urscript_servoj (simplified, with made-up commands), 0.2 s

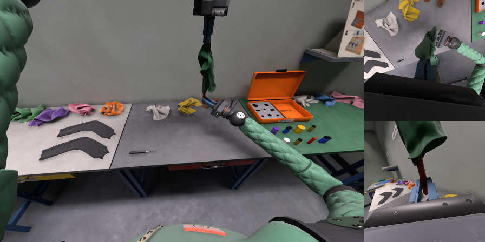R joints 15 50 -26 122 129 -9 -73, 724 -197 1034, 63 75 21, 76 -64 -1, 15. L joints 120 12 -94 87 119 -94 40, 707 -161 1334, 0 0 -100, -57 -82 0, 3. Torso joints 679. Base. Head -5 44. Camera 144 -12 1441, 71 -6 -70, -9 -100 0
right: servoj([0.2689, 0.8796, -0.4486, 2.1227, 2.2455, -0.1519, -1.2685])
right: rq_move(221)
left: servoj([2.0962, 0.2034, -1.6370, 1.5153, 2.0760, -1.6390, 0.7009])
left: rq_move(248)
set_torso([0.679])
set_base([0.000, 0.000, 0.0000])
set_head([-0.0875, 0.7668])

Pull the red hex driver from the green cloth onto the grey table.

right: servoj([0.2602, 0.8688, -0.4429, 2.1179, 2.2410, -0.1593, -1.2748])
right: rq_move(238)
left: servoj([2.1061, 0.1987, -1.6256, 1.4951, 2.0841, -1.6589, 0.6937])
left: rq_move(251)
set_base([0.000, 0.000, -0.0001])
